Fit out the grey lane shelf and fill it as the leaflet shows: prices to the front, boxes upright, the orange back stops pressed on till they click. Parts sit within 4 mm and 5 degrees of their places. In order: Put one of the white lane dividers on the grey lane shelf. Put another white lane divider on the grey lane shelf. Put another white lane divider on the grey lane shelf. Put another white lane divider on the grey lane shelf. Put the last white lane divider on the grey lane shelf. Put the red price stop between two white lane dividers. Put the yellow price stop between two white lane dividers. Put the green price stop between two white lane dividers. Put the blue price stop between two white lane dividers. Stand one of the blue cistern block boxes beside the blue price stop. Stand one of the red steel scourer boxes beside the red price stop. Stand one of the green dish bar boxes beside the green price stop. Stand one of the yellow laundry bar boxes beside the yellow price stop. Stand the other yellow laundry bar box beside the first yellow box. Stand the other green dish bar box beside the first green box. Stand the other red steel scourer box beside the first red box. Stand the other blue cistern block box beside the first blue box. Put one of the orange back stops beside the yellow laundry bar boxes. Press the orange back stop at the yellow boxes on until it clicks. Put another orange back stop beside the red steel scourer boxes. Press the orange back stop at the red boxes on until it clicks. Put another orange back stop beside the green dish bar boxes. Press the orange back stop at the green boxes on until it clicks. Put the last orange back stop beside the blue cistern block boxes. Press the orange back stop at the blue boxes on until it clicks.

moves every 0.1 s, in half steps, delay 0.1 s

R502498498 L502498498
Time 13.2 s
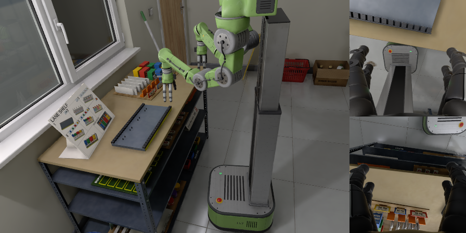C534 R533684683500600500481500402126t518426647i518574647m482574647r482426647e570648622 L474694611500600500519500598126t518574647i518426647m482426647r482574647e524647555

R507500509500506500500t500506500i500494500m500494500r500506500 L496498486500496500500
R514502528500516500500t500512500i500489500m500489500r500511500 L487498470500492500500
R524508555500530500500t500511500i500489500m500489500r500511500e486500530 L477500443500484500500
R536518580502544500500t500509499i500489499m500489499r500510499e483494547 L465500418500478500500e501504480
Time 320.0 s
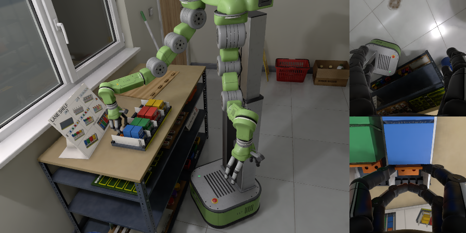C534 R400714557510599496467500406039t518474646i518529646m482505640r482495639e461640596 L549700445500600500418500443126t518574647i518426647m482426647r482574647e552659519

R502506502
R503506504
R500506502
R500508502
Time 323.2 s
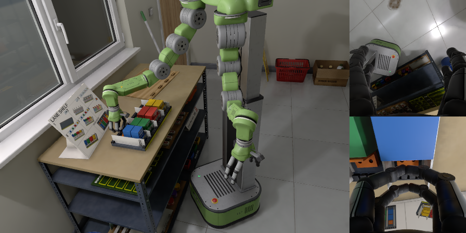C534 R396717558495600502465500406000t519492640i518503637m482506640r482496639e465644595 L549700445500600500418500443126t518574647i518426647m482426647r482574647e552659519

Rt500494506m500508506
Rt500502500i500498500m500496499r500503500
Rt500501501i500501501m500501501r500499501
Rt500505501i500497501m500497501r500503501
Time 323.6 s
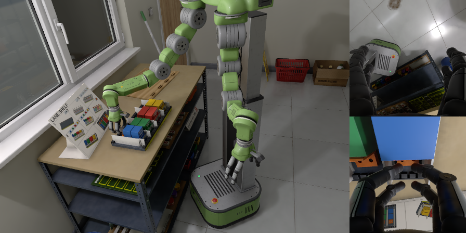C534 R396717558495600502465500406010t519486646i518512645m482512645r482489645e465644595 L549700445500600500418500443126t518574647i518426647m482426647r482574647e552659519

Rt500503501m500499502r500502502
Rt500505500i500497501m500496501
Rt500506500i500495500m500495500r500505500
Ri500495500m500494500r500505500
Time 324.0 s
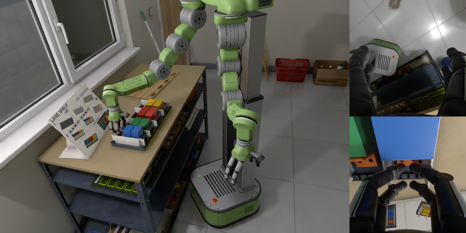C534 R396717558495600502465500406004t519490647i518510647m482510647r482491647e465644595 L549700445500600500418500443126t518574647i518426647m482426647r482574647e552659519

Rt500505500i500494500
Rt500509496i500486494m500486494r500514494
Rt500520488i500471483m500471482r500530482
Rt500515492i500479488m500478488r500522488
Rt500511495i500484492m500483492r500516492
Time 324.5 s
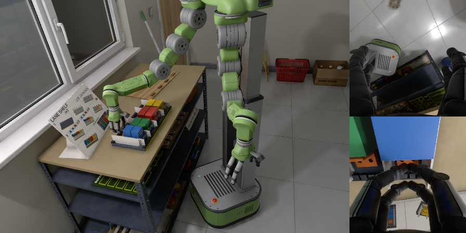C534 R396717558495600502465500406000t519496646i518506647m482505647r482495647e465644595 L549700445500600500418500443126t518574647i518426647m482426647r482574647e552659519

Rt500503498i500495497m500494497r500506497
R502500502t500502499i500496498m500495498r500504498
R502508502t500502498m500495497r500504497
R502518502m500495497
R500524502
R501524504i500496498m500496498
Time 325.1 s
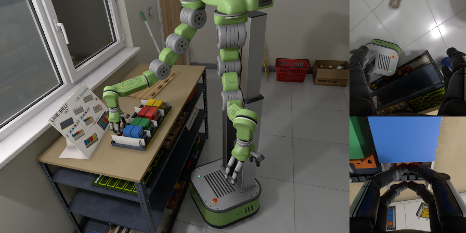C534 R396719557495600502465500406000t519494646i518507647m482506646r482494647e465644595 L549700445500600500418500443126t518574647i518426647m482426647r482574647e552659519

R501514504r500505498
hold
R502500502
hold
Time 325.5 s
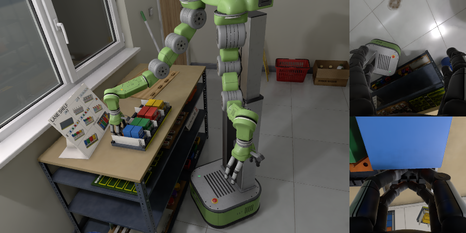C534 R396723558495600502465500406000t519494646i518507646m482506646r482494646e464643595 L549700445500600500418500443126t518574647i518426647m482426647r482574647e552659519

Rt500502499r500504498
R500502502500500502500
R500506502m500496498
R503510504
R503510504t500505498i500493497m500492497r500508497
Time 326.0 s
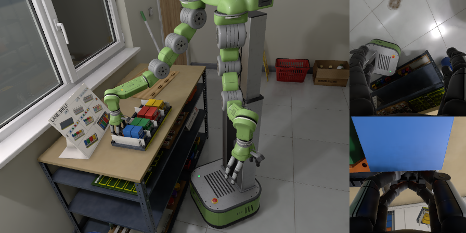C534 R396723557495600502465500406000t519494646i518506646m482506646r482494646e464643594 L549700445500600500418500443126t518574647i518426647m482426647r482574647e552659519

R503514504t500517491i500477487m500477486r500524486
R503518504t500527484i500464475m500464474r500537474
R503522504t500529482i500462472m500461471r500539471
R503526504
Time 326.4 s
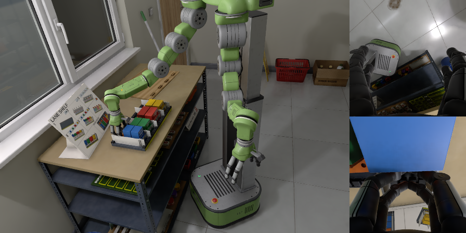C534 R396724558495600502465500406000t519495645i518505645m482505645r482495645e463641594 L549700445500600500418500443126t518574647i518426647m482426647r482574647e552659519

R502528502
R498502500500500500500
R500502502
R498502500i500462472m500461471r500539471
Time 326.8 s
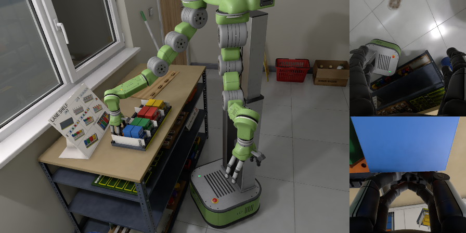C534 R396724558496600502466500406000t519496645i518505645m482505645r482496645e462640594 L550700445500600500418500443126t518574647i518426647m482426647r482574647e552660519

Rm500461472
hold
hold
R507480503500500502500m500461471
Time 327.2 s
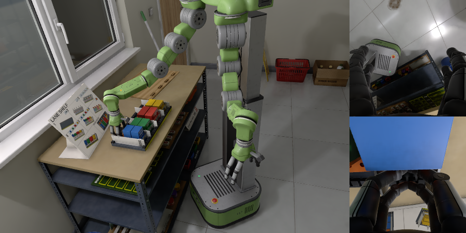C534 R395724557495600502466500406000t519496645i518505645m482505646r482495646e463641594 L549700445500600500418500443126t518574647i518426647m482426647r482574647e552660519

R507456503
R502432502
R501428504
R503452504
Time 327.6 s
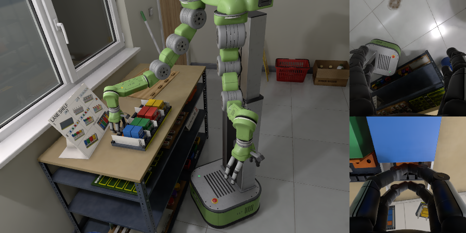C534 R396717557494600502466500406000t519496645i518505645m482505646r482495646e466645595 L549700445500600500418500443126t518574647i518426647m482426647r482574647e552659519

hold
R500496502
hold
R502496502t500522487i500468479m500468478r500533478
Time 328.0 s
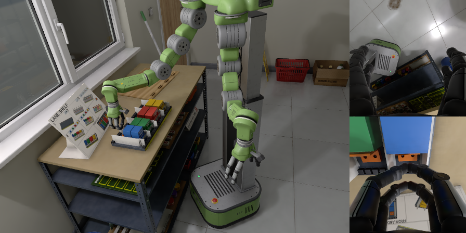C534 R396711558494600502466500406000t519496645i518505645m482505646r482495646e466645596 L549700445500600500418500443126t518574647i518426647m482426647r482574647e552659519

R510486502t500516492i500477487m500476486r500524486
R521470503t500511494i500483491m500482490r500519490
R539454506500500498500t500500497i500495496m500495495r500506495
R557444506t500480500i500518501m500518500r500482500
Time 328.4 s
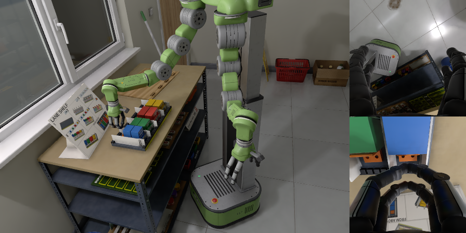C534 R398708557494600502466500406000t519495646i518505646m482505646r482495646e468646596 L549700445500600500418500443126t518574647i518426647m482426647r482574647e552659519

R576438507499500496500t500466501i500535502m500534501r500465501
R588434507i500535503m500534502r500465502
R592434506499500494500i500523501m500523501r500477501
R592436506499500492500i500509499m500509500
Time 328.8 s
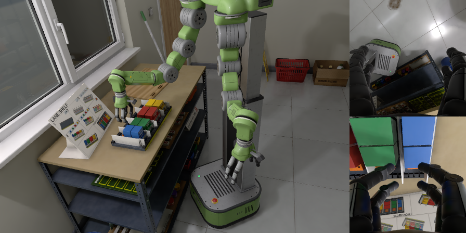C534 R412695558495600501466499406050t519466647i518531648m482531647r482469647e477653599 L549700445500600500418500443126t518574647i518426647m482426647r482574647e552659519

R580444504i500502499r500498500
R567454504
R551464504501500496500t500501500i500499500m500499500r500501500
R537472505
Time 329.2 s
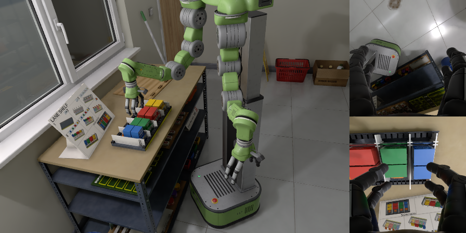C534 R429684559498600500466499406064t519460647i518540647m482540647r482460647e487650603 L549700445500600500418500443126t518574647i518426647m482426647r482574647e552659519

R523484503i500499500
hold
R503500504500500498500t500501500i500499500m500499500r500502500
R501500504500500498500
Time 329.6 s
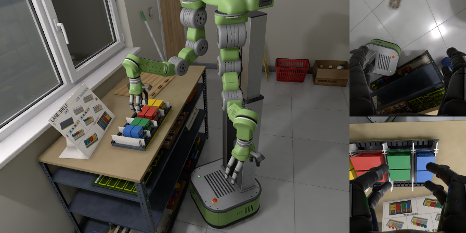C534 R434680559499600500466500406062t519461647i518539647m482539647r482460647e490646604 L549700445500600500418500443126t518574647i518426647m482426647r482574647e552659519

hold
hold
hold
hold
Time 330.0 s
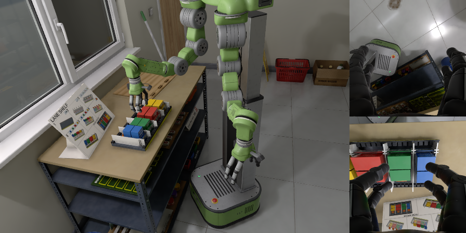C534 R434680560500600500466500406061t519462647i518538647m482539647r482462647e490645604 L549700445500600500418500443126t518574647i518426647m482426647r482574647e552659519

R500498502
hold
hold
hold
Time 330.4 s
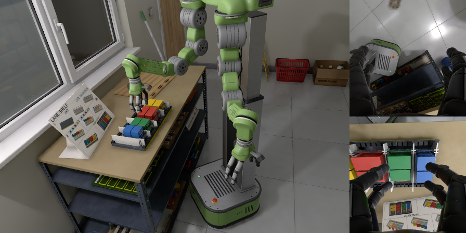C534 R434680560500600500466500406061t519462647i518538647m482539647r482462647e490645604 L549700445500600500418500443126t518574647i518426647m482426647r482574647e552659519

hold
hold
hold
hold
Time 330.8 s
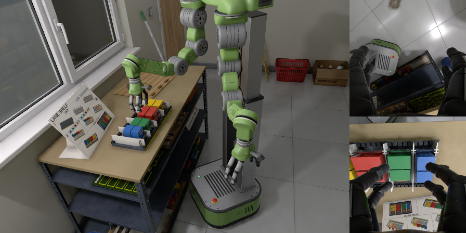C534 R434680560500600500466500406061t519462647i518538647m482539647r482462647e490645604 L549700445500600500418500443126t518574647i518426647m482426647r482574647e552659519

done
